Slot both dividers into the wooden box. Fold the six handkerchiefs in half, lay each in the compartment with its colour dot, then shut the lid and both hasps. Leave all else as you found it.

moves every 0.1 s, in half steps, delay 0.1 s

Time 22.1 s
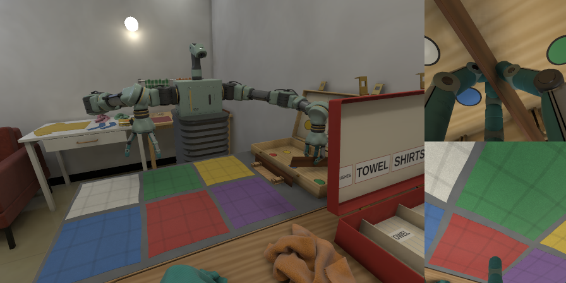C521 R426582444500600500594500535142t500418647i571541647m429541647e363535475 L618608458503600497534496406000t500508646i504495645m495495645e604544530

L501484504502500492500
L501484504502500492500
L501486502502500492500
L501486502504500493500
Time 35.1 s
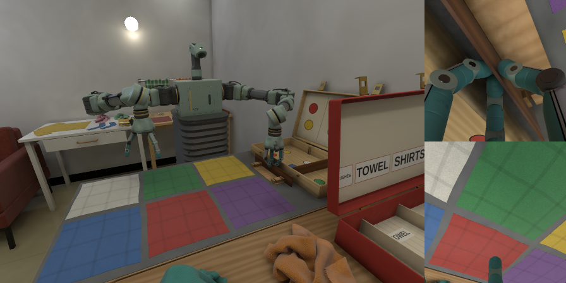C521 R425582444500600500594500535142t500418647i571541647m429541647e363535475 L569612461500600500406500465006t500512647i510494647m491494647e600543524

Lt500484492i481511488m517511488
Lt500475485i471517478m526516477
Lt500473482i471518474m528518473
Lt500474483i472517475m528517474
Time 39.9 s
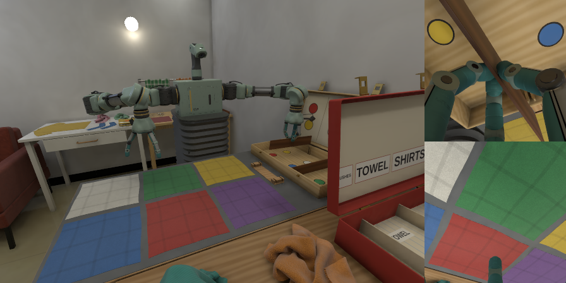C521 R426582444500600500594500535142t500418647i571541647m429541647e363535475 L605594497496600498535500406000t500509646i505496645m495496645e619538568

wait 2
L496500499498500499500
L496504499496500499500
L494508498494500498500
L496510499
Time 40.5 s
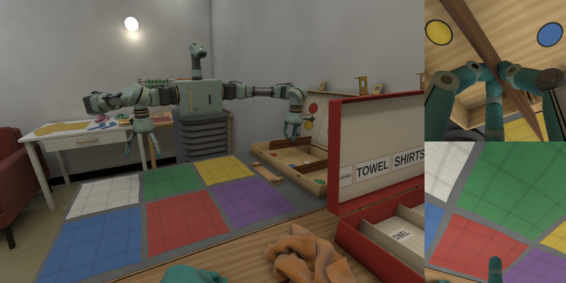C521 R426582444500600500594500535142t500418647i571541647m429541647e363535475 L604595497496600497535499406000t500509646i505496645m495496645e619539568

L498510499496500499500
L499510502
L499510502
L499510502
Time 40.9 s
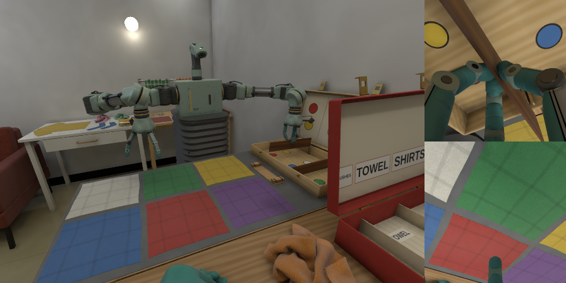C521 R426582444500600500594500535142t500418647i571541647m429541647e363535475 L604597497497600496535497406000t500509646i505496645m495496645e619540569

hold
L501502502
L503500503
hold
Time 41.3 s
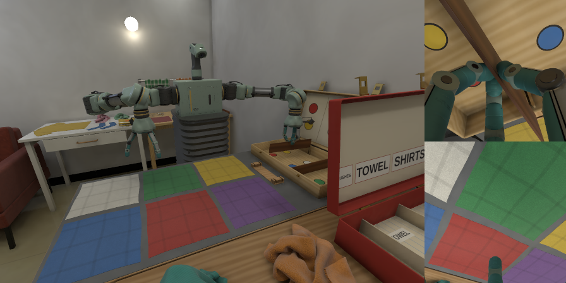C521 R426582444500600500594500535142t500418647i571541647m429541647e363535475 L604598497497600495535497406000t500509646i505496645m495496645e619541569

L503498503
L501498502501500498500
L499498502
L498500501501500496500
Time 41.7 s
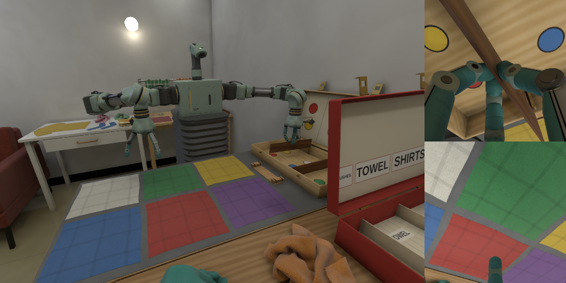C521 R426582444500600500594500535142t500418647i571541647m429541647e363535475 L605598497498600496535497406000t500509646i505496645m495496645e619541569

L498502501501500496500
L498504501501500496500
L498504501501500496500
L498504501501500496500
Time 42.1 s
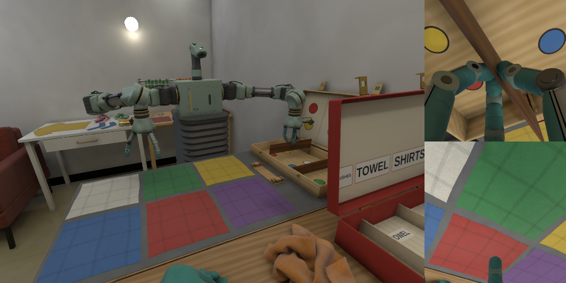C521 R426582444500600500594500535142t500418647i571541647m429541647e363535475 L605599497499600496535497406000t500509646i505496645m495496645e619541569

L498502501
hold
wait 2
L499500502
L499502502
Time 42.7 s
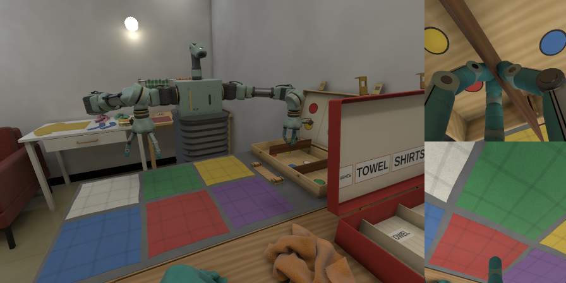C521 R426582444500600500594500535142t500418647i571541647m429541647e363535475 L605600497501600497535497406000t500509646i505496645m495496645e618541568

L499508502
L498510501
L499516502
L499518502
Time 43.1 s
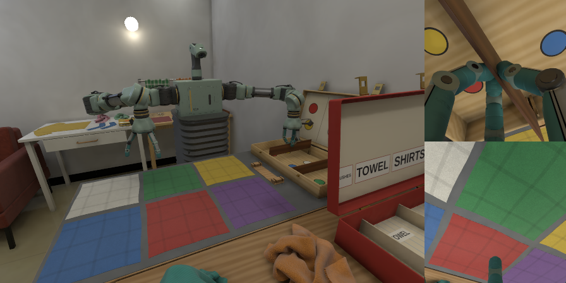C521 R426582444500600500594500535142t500418647i571541647m429541647e363535475 L604601497501600497535497406000t500509646i505496645m495496645e618542568

L499520502
L498518501501498498500
L498518501
L499518502
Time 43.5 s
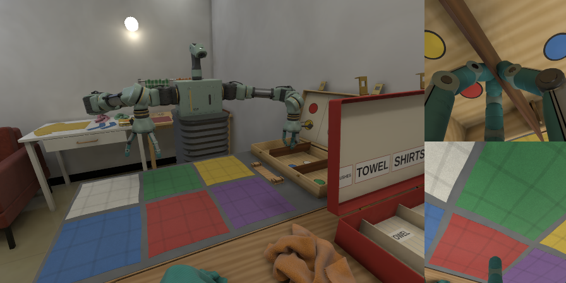C521 R426582444500600500594500535142t500418647i571541647m429541647e363535475 L604605497501600497536497407000t500509646i505496645m495496645e618543567

L499520502
L499520504
L499518502
L499514502
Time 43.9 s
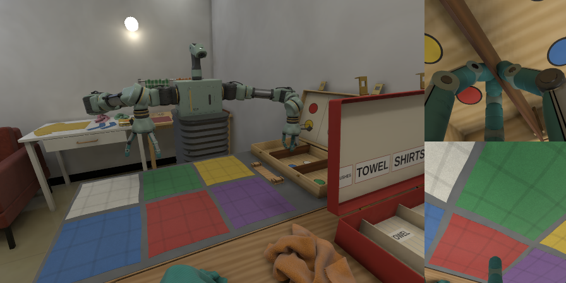C521 R426582444500600500594500535142t500418647i571541647m429541647e363535475 L604609497502600497536497407000t500509646i505496645m495496645e618545567

L499510502
L498508501
hold
L499500502
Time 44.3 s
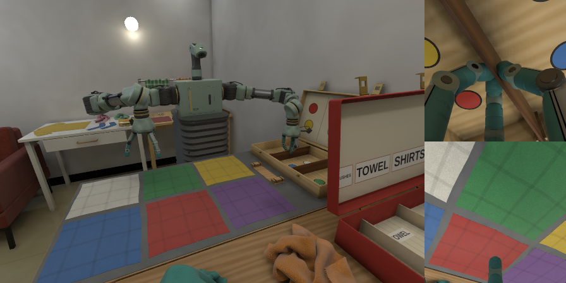C521 R426582444500600500594500535142t500418647i571541647m429541647e363535475 L604611497502600497536497407000t500509646i505496645m495496645e618546567

hold
hold
R503498503500496500500t500508500i493496500m507496500 Lt500487493i485510489m515510489
R508498507500494500500t500512500i490494500m510494500 Lt500500501i499500500m501500500
R516498509500488500500t500511500i490494500m510494500 Lt500501500i501499500m499499500
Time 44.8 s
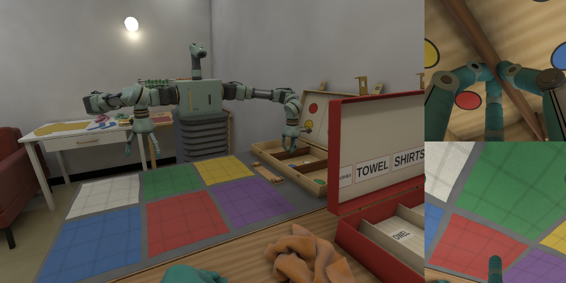C521 R426582444500600500593500536138t500423647i567538647m433538647e363535475 L604612497502600497536497407000t500510646i505495645m495495646e618546567

R521498513500482500500t500508499i491495499m509495499 Lt500502500i502499500m498499500
R529498515500476500500t500506500i491495500m509495500 Lt500503499i503499499m497499499
R532500518500472500500t500505500i491495500m509495500 L499496502t500508499i507497500m492496500
R536502519500470500500t500506500i490494500m510494500 L499488502t500517499i515493500m484492500
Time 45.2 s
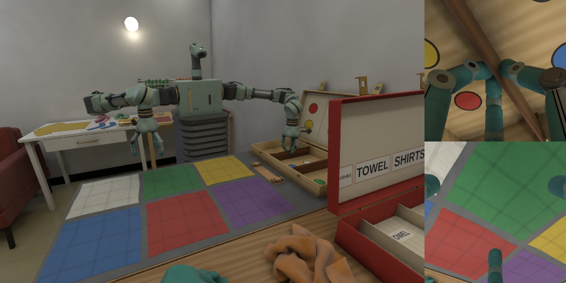C521 R430583446500600500589500546112t500434647i554531647m446531647e365535474 L604612497502600497536497407007t500514646i508494645m492494646e618546567

R536502519500470500500t500507500i490494500m510494500 L498476501t500522500i521489501m478489501
R538504520500470500500t500508500i490494500m510494500 L498460501t500518500i519490501m481490500
R538504520500470500500t500508500i490494500m510494500 L498446501m488494501
R538506520500470500500t500508500i490494500m510494500 L496438501500502500500m494497500
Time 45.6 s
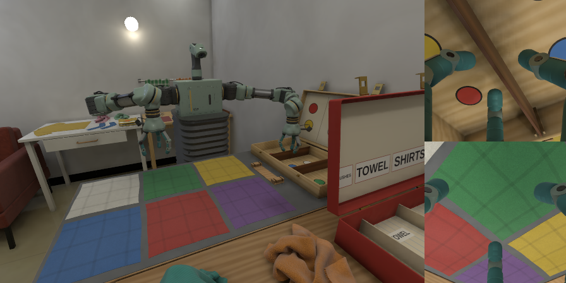C521 R436583449500600500579500561088t500443647i543525647m457525647e369535470 L604608497502600497536497407053t500536646i529483646m471483646e618545567

R538506520501470498500t500508500i495497500m505497500 L490436499502502501500
R538508520501470498500t500509500i495497500m505497500 L468442496504506501500
R538510520501470498500t500511500 L444452491505508504500
R538510520500470500500t500502500i496498499m505498499 L426468490
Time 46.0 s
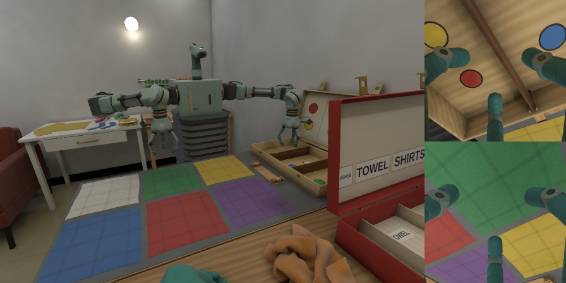C521 R444585453500600500565500576067t500455647i535520647m465520647e375536466 L600597496501600498533498406059t500538646i532481646m467481646e618540565

R540512521500470500500t500512498i482490495m518490495 L422482489
R540512521498470499500t500503500i498499500m502499500 L421492490502502501500
R540512521498470499500t500513498i489494497m511494497 L423496491
R542512521500470500500t500499501i508505502m491505502 L421500492
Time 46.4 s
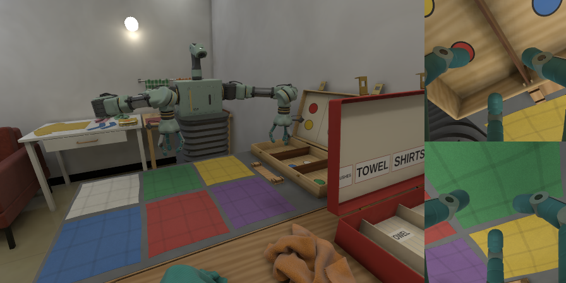C521 R450587455500600500553500585049t500462646i526515645m474515645e380536463 L588595494500600500532500405059t500538646i532481646m467481646e617540560

R542514521500470500500 L421500492500498500500
R542516521500470500500t500496501m491505502 L417502491
R542516521501470498500 L417502491
R542516519501470498500 L417502491499498502500
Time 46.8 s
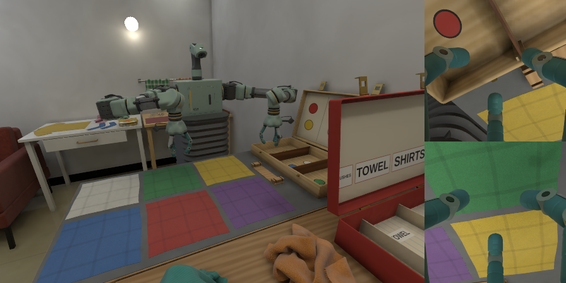C521 R458591459500600500534500594059t500462647i532519647m467519647e389538459 L573595493501600500532500405059t500538646i532481646m467481646e614542549

R542518519501470498500 L419502492
R542518521500470500500 L419502492500498500500
R542520521500470500500 L419504490500498500500
R544520522498470499500 L419506490
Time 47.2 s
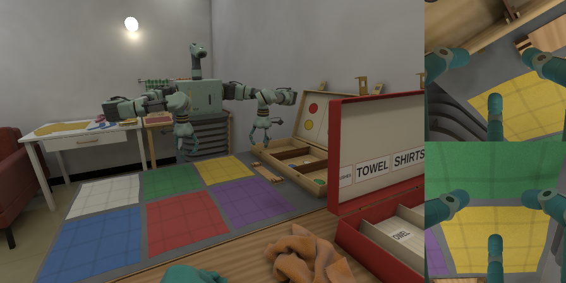C521 R465594462500600500519500598059t500462647i532519647m467519647e394539456 L561596491500600500533500406059t500538646i532481646m467481646e611543542

R544520520498470499500 L421506490
R544520522500470500500 L423506491
R544522522500470500500 L426508490500498500500
R544522522500470500500 L426512488
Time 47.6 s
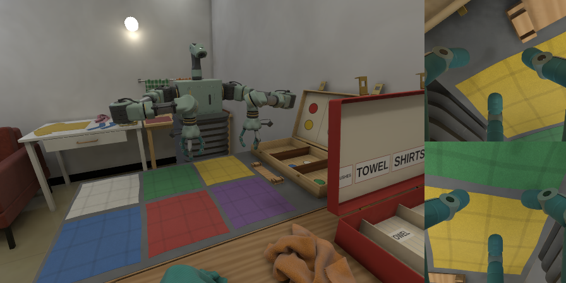C521 R473598465500600500501500600059t500462647i532519647m467519647e403541454 L547598489500600500534500406059t500538646i532481646m467481646e605546531

R544524520500470500500 L425518485
R548526521500470500500 L425528485
R552530522501470498500 L425538485
R551538524501470498500 L436548489
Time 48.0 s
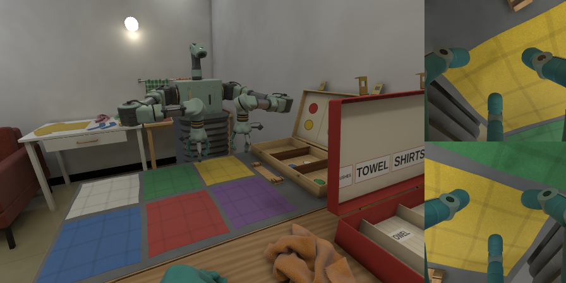C521 R482603469500600500481500598059t500462647i532519647m467519647e414544452 L533603486500600500535500406059t500538646i532481646m467481646e594551519

R550546522501472498500 L452554492
R535552515498478499500 L472556496
R520554510498484499500 L488552498
R506544506 L496544501
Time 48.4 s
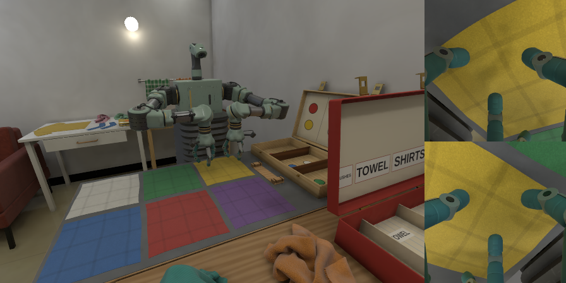C521 R489611471500600500468500595059t500462647i532519647m467519647e421548451 L527611485500600500535500406059t500538646i532481646m467481646e589556515

R501534504 L499532502
R499518502 L499518502
hold
hold
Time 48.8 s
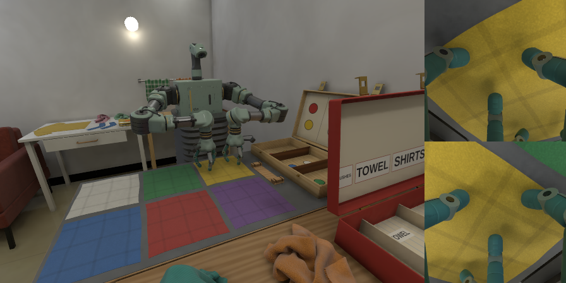C521 R489617471500600500465500594059t500462647i532519647m467519647e422552452 L526617485500600500535500406059t500538646i532481646m467481646e589560516

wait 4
R499496502
hold
hold
R499502504 L499504502
R499508504 L499510502
R499514504 L499514502
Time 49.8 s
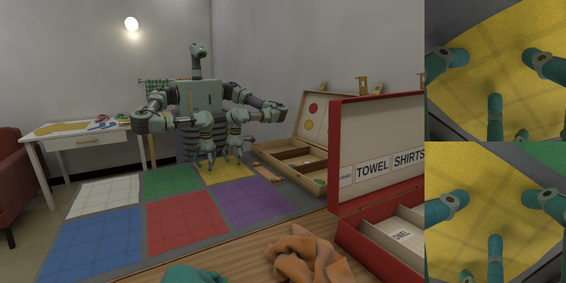C521 R489617472500600500465500594059t500462647i532519647m467519647e422552452 L526617485500600500535500406059t500538646i532481646m467481646e589561516

R499514502 L499514502
R500510500
hold
hold
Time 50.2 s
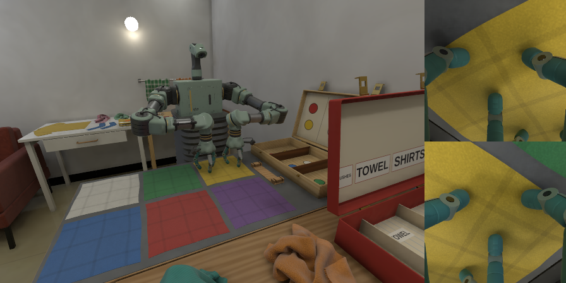C521 R489619472500600500466500594059t500462647i532519647m467519647e422554452 L526620485500600500535500406059t500538646i532481646m467481646e589562517

hold
R499500502 L499500502
R499502502 L499504502
hold
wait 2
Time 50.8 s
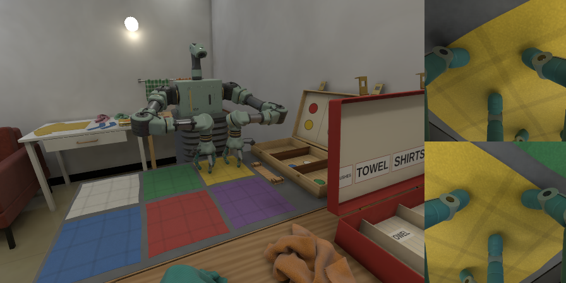C521 R489620472500600500465500594059t500462647i532519647m467519647e422554452 L527620485500600500535500406059t500538646i532481646m467481646e588563517

R499502502 L499500502i501500500
R499504502 L499504502
hold
hold
Rt500504500i497498500m504498500 Lt500497501i497501501m503502501
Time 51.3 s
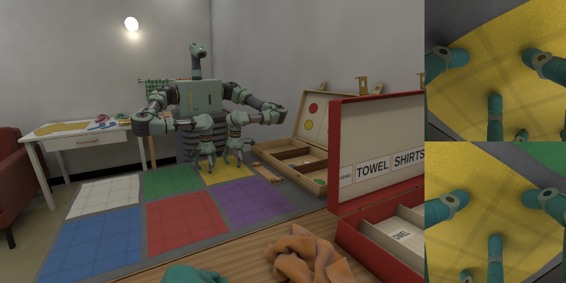C521 R489620472500600500465500594059t500462647i533519646m467519647e422554452 L526621485500600500535500406060t500538646i533482646m467481646e588563517

R499500502t500512500i490494500m510494500 Lt500489501i490505501m510506501
Rt500512500m510494500 Lt500489500m510506500
Rt500511500i490494500m511494500 Lt500488500i489506500m502501500
Ri496498500m505497500 Lt500494500i494503500m499499499
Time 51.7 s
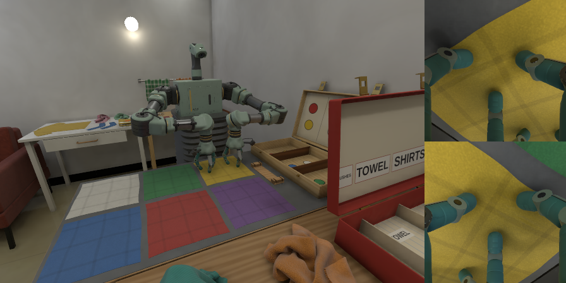C521 R489620472500600500465500594044t500472647i526515647m472516647e422555453 L526620485500600500535500406048t500530647i527484647m469483648e588563517

Ri496498500m501500499 Lt500495500i494503499m499499499
Rt500504499i495498499m507496498 Lt500498499i495503498m508504498
Rt500510496i488493495m515491494 Lt500493497i490507496m515508496
Rt500515493i482489490m522487490 Lt500499500i501500500m504502500
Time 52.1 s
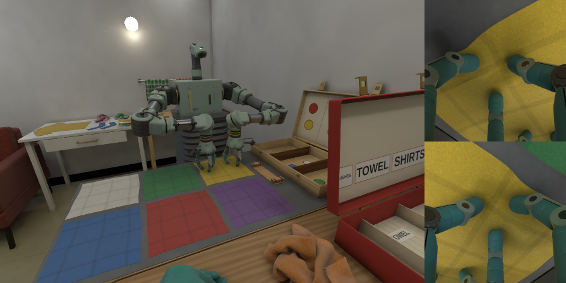C521 R489620472500600500465500594031t500479646i520512646m476514646e422555453 L526621485500600500535500406038t500522646i520488646m469482646e588563517

Ri484491492m517490492 Lt500495499i495503499m505502499
Rt500491503i508504504m494503504 Lt500490496i489507495m509505496
Lt500485494i482511491m516509493
Rt500489505 Lm514508494
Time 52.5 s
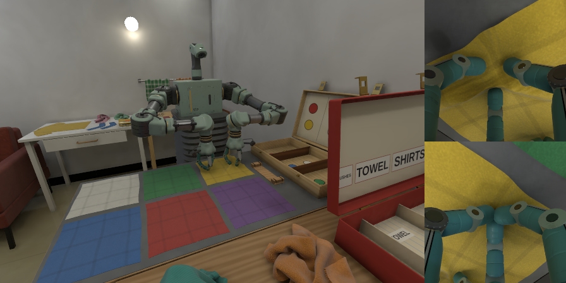C521 R489621472500600500465500594003t500489642i507504640m492505640e422555453 L527621485500600500535500406023t500516644i514491644m478487644e588563517

Lt500512505i511494506m494497505
Rt500498501 Li515492507m492496507
Rt500498501i502502501m499501501 Li514492506m492495506
Rt500498501i501501501 Lt500508503m497498503
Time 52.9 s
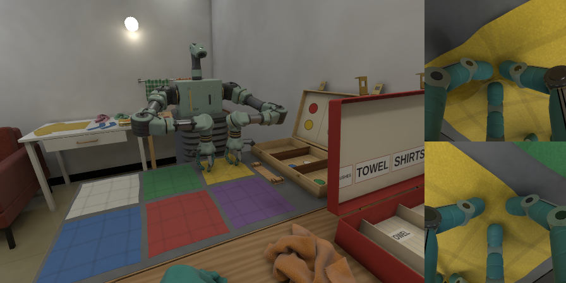C521 R489620472500600500465500594026t500479646i519510646m481510646e422555453 L526621485500600500535500406020t500517645i515491645m483490645e589563517

Lt500506502m497498502
Rt500498501 Li503498502
Lt500505501m496498502
Ri501501501 Lt500505501i503498501
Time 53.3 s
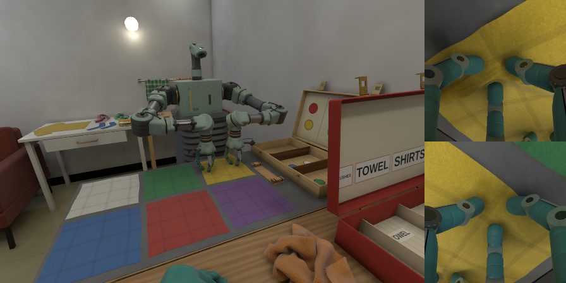C521 R489620472500600500465500594027t500479647i519510646m482510646e422555453 L526621485500600500535500406025t500520646i518489646m482490646e589563517

Rt500498500m499501500 Li503498501m496498502
Rt500501500i500500501m501500500 Lt500502501i501500501m499499502
Rt500505500i496498500m504498500 L498502501t500496501i497502501m503502501
R501500502 L496502501m504502500
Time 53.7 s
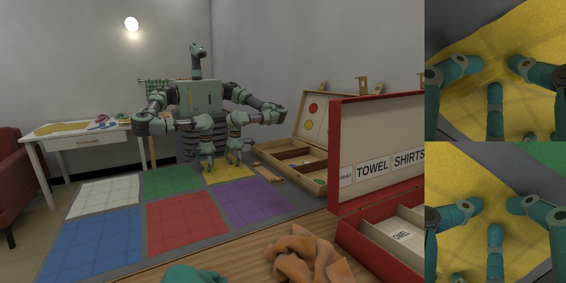C521 R489620472500600500466500594025t500480647i518510647m482510647e422554453 L526620485500600500535500406026t500523647i518489647m483490647e588563517

R503500503t500505500i495498500m504498500 L494504500t500494500i496503500m505503500
R505500504t500505500i495498500m504498500 L494504500t500493499i494503499m505503499
R507500504t500505500i495498500m504497500 L494504500t500493499m504503500
R507500504t500506500i495497500m504497500 L494502500t500494500i495503500m504503500
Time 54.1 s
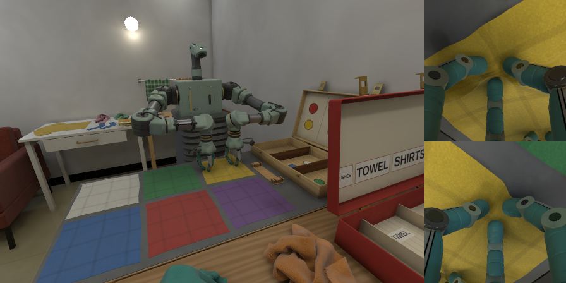C521 R489620472500600500465500594015t500485647i514508647m486508647e422554452 L526620484500600500535500406016t500516647i515492647m488493647e588563516

R507500504t500506500i495497500m505497500 L494502500t500495500i496502500m504503500
R505500504t500506500i495497500m505497500 L494502500t500495500i496502500m504503500
R505500504t500506500i494497500m505497500 L494502500t500494500i495502500m504503500
Rt500506500i494497500m505497500 Lt500494500i495503500m505503500
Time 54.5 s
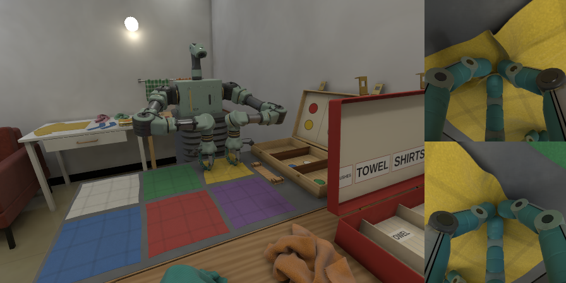C521 R490620472500600500465500594003t500492647i510505647m491505647e424555452 L525620484500600500535500406007t500511647i512494647m492494647e587563516

R502500501t500506499i494497499m505497499 Lt500498499i498500499m505504499
Rt500506499i498500499m506496499 Lt500496498i496502498m503503498
Rm507496498 Lt500485492i482509489m516511489
Rt500510494i487493492m512493492 Lt500476485i471515479m526517478
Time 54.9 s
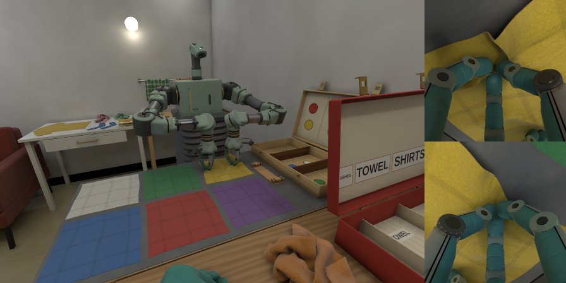C521 R491620472500600500465500594000t500495648i508505648m494504648e424554452 L525620484500600500535500406004t500510648i512495647m493494648e587563515

Rt500520487i475485482m523485481 Lt500471481i466517472m532521470
Rt500528479i465480470m533480469 Li471512476
Rt500529479i466480470m533479469 Lm531521471
hold
Rt500528480
hold
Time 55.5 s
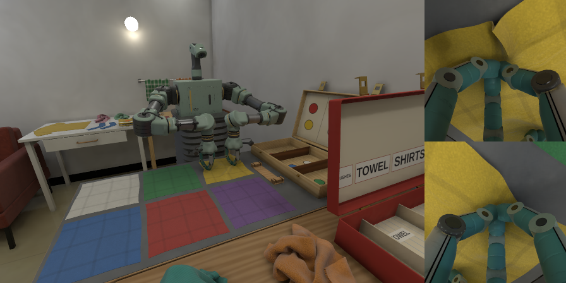C521 R491620472500600500465500594000t500497647i506505647m495505648e424555452 L524620484500600499535499406000t500508647i507502644m496493647e587563515

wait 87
Lm529521472
hold
hold
hold
hold
hold
hold
hold
hold
hold
hold
hold
hold
hold
hold
hold
hold
hold
R492500500 L503502505
R486500498 L505502506
R481500494 L506502506
R481500494 L508502507
R481500494 L508502507
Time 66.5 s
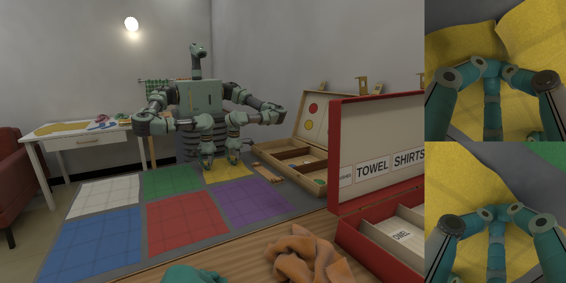C521 R489620472501600500465500594000t500497647i506505647m495505648e422554452 L525620484500600499535499406000t500508647i508503644m496494646e587563516

R481500494 L510502507
R479500494 L508502507
R479500494 L510502507
R478500495 L510502507
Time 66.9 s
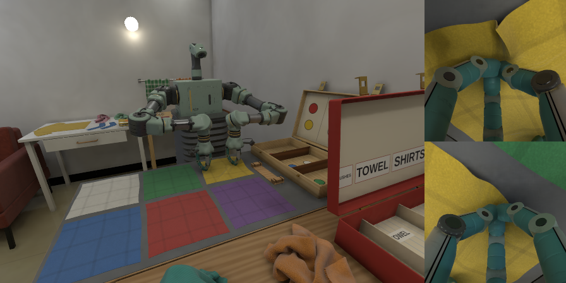C521 R486620471501600500465500594000t500497647i506505647m495505648e419554453 L526620484500600499534499406000t500508647i508503644m496494646e588563517

R480500496 L510502507
R486500498
hold
hold
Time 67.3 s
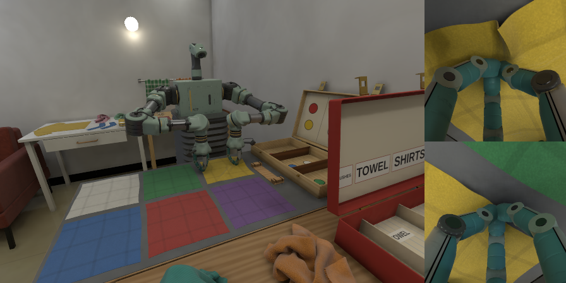C521 R483620470501600500465500594000t500497647i505505647m495505648e416554453 L527620485500600499535499406000t500508647i508503644m496494646e589563518

hold
R499494502
R499488502
R503480505
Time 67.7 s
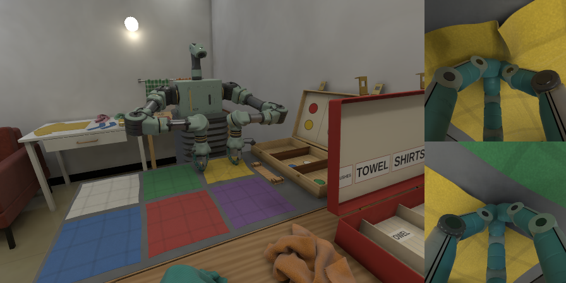C521 R483620470500600500465500594000t500497647i506505647m495505648e415554453 L527620485500600500535500406000t500508647i508503644m497494646e589563518

R506476508
R510478514
R516482517
R522488524t500509494i486491492m514490491
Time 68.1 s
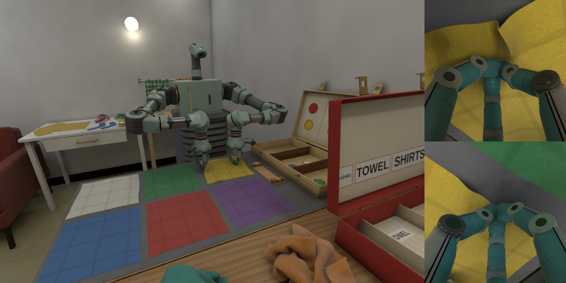C521 R484617471500600500465500594000t500497647i506505647m495505648e416552452 L527620485500600500535500406000t500508647i508503644m497494646e589563518

R527490529
R530494532t500508495i488492493m512491492
R530494532t500508494m512492492
R525496527t500506496i492496495m508495495
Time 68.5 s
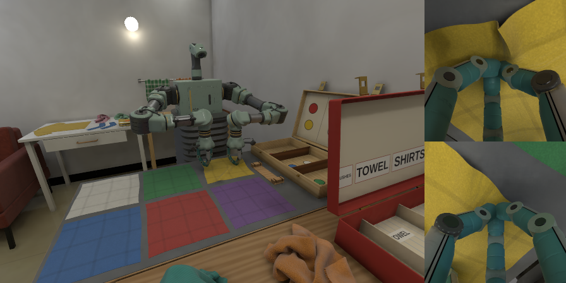C521 R489615476500600500465500594000t500494647i506504648m494504648e424552452 L527620485500600500535500406000t500508647i508503644m497494646e589563518

R519496520t500503498i495498497m505497497
R511498512t500504498i494498497m506497497
Rm506497496
hold
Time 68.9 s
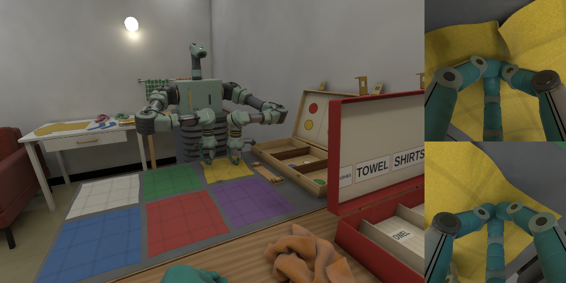C521 R492615478500600500465500594000t500493647i507504648m494504648e427552452 L527620485500600500535500406000t500508647i508503644m497494646e589563518

hold
Rt500494499i508505500m493505500
Rt500490498m492505500
Rt500486502i507504500m493504500
Rt500475506i503502500
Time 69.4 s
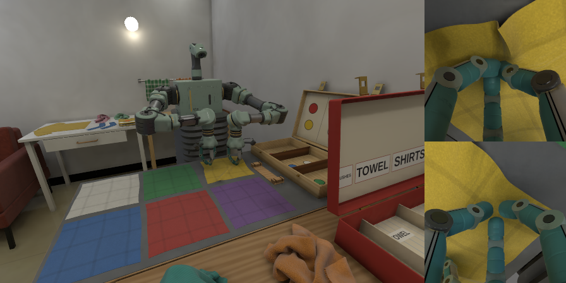C521 R492615478500600500465500594015t500484646i513508647m488508647e427552452 L527620485500600500535500406000t500508647i508503644m497494646e589563518

Rt500475505
Rt500475503i499500499m500499499
Rt500477500
Rt500478499
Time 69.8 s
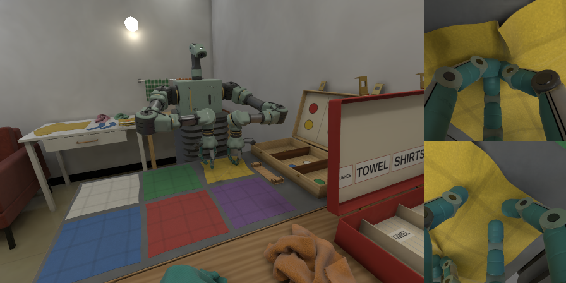C521 R492615478500600500465500594034t500457652i513508647m487508647e427552452 L527620485500600500535500406000t500508647i508503644m497494646e589563518

Rt500480497
Rt500482495
Rt500488496
hold
